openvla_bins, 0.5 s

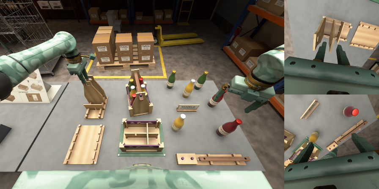R 377 39 457, 0 63 78, 88 37 -30, 110. L -331 -89 629, 0 66 75, 0 75 -66, 30. Base. Head 0 52. Camera 692, 0 -62 -78

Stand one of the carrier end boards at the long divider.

128 128 128 128 128 128 255 128 143 145 129 128 128 70 128 128 128 128 128
